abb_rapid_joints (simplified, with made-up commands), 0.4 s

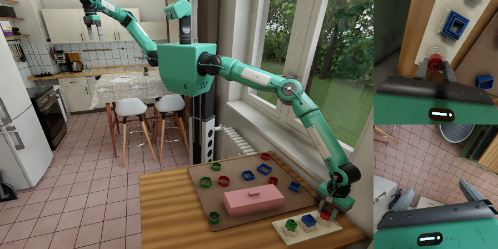R joints 5 128 23 103 -45 104 -154, 397 -418 709, 0 0 -100, 0 100 0, 110. L joints 12 82 -70 40 -43 51 -83, 217 910 57, 0 -1 -100, -35 -94 1, 35. Torso joints 854. Base. Camera 996 850 757, -66 -60 -45, -66 75 -2
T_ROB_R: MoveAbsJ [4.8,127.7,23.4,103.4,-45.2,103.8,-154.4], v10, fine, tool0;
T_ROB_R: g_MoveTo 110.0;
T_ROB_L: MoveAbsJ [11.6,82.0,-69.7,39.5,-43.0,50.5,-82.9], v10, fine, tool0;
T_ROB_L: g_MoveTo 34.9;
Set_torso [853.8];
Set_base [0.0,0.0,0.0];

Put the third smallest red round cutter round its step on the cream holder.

T_ROB_L: MoveAbsJ [11.7,81.1,-69.6,38.5,-43.2,50.5,-83.2], v20, fine, tool0;
T_ROB_L: g_MoveTo 29.0;
